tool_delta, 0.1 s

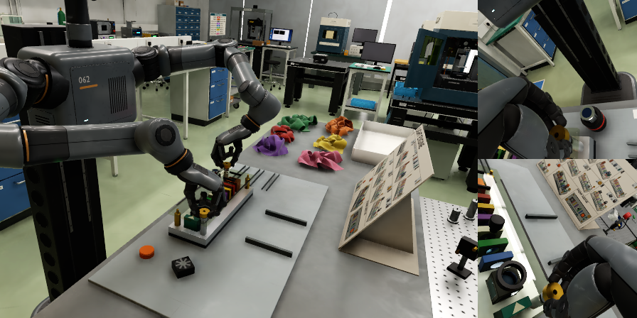R -52 437 677, -1 100 0, 98 1 19, 17, tips 16 30 123, 25 65 124, 6 62 124, -13 42 57. L -6 438 965, 0 100 -1, 99 0 16, 17, tips 17 -30 123, 25 -63 124, 6 -64 124, -13 -42 57. Base. Camera 545, 3 40 92, 100 -7 0

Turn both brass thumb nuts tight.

R500499501499500549486t504525491i499487496m500488494r500499501 L498499500500501550485t502476491i499511496m500513495r500499499 B500500500
